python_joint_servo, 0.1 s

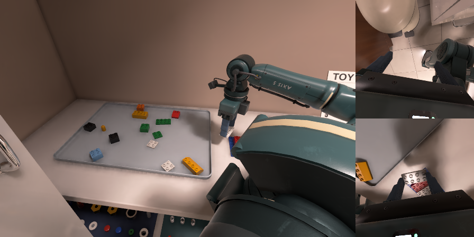R joints 99 114 -92 119 -90 98 1, 238 -516 853, -1 0 -100, 7 -100 0, 56. L joints -46 15 -3 125 1 -80 -160, 133 283 529, -1 13 -99, 13 -98 -13, 110. Torso joints 267. Base. Head -50 36. Camera 86 -67 1211, 52 -62 -58, -77 -64 0
right.servo_j([1.728, 1.997, -1.608, 2.075, -1.575, 1.704, 0.011])
right.gripper.move(0.056)
left.servo_j([-0.797, 0.253, -0.045, 2.175, 0.016, -1.390, -2.801])
left.gripper.move(0.110)
torso.move(0.267)
base.move(0.000, 0.000, 0.000)
head.move(-0.872, 0.624)

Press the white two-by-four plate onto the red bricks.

right.servo_j([1.701, 2.111, -1.601, 2.112, -1.588, 1.683, -0.364])
right.gripper.move(0.046)
left.servo_j([-0.795, 0.253, -0.046, 2.171, 0.015, -1.386, -2.801])
head.move(-0.870, 0.624)
